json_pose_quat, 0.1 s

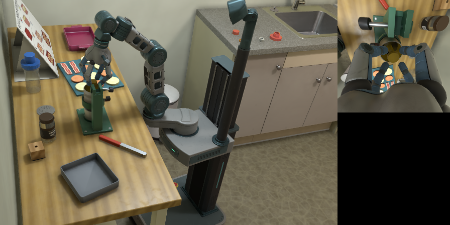R 521 -75 1277, 20 -1 -98, 63 -77 13, 47, tips 0 -33 158, 33 0 157, 0 33 158, -34 0 158. Base. Camera 1007 1230 2173, -45 -66 -60, -86 49 11
{"arm": {"position": [0.521, -0.075, 1.277], "rotation": [0.037, 0.936, 0.338, 0.092], "gripper": 0.047, "thumb": [0.000, -0.033, 0.158], "index": [0.033, 0.000, 0.157], "middle": [0.000, 0.033, 0.158], "ring": [-0.034, 0.000, 0.158]}, "base": [0.000, 0.000, 0.000]}

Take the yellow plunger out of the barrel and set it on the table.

{"arm": {"position": [0.522, -0.076, 1.269], "rotation": [0.035, 0.936, 0.339, 0.085], "index": [0.034, 0.000, 0.158], "middle": [0.000, 0.034, 0.158], "ring": [-0.034, 0.000, 0.157]}}
